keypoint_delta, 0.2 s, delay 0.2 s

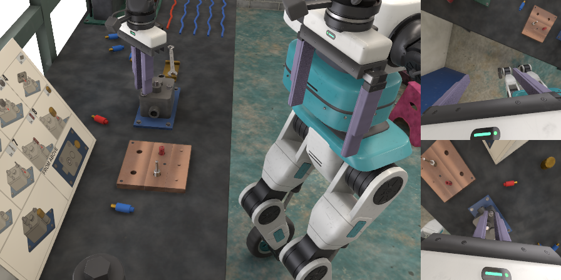R -132 632 978, 0 100 0, -70 0 72, 19. L 198 423 577, 0 100 0, -44 0 90, 128. Base. Camera 727, 4 63 78, 100 -6 0

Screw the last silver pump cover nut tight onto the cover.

R500510500490500517510500483 L500500500 B500500500
